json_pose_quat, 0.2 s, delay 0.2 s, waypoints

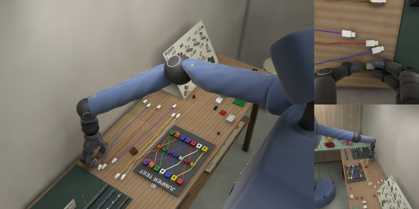R 899 53 8, 2 1 -100, -13 99 1, 20, tips 0 -22 159, 15 21 161, -15 21 160. Base. Camera -81 654 1445, 49 -52 -69, -73 -68 -1
{"arm": {"position": [0.899, 0.053, 0.008], "rotation": [0.010, -0.063, 0.998, 0.003], "gripper": 0.020, "thumb": [0.000, -0.022, 0.159], "index": [0.015, 0.021, 0.161], "middle": [-0.015, 0.021, 0.160]}, "base": [0.000, 0.000, 0.000]}

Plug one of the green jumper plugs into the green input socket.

{"arm": {"position": [0.890, 0.052, 0.022], "rotation": [0.012, -0.065, 0.998, -0.001], "gripper": 0.026, "thumb": [0.000, -0.023, 0.159], "index": [0.015, 0.024, 0.162], "middle": [-0.015, 0.026, 0.163]}, "base": [0.000, 0.001, 0.000]}
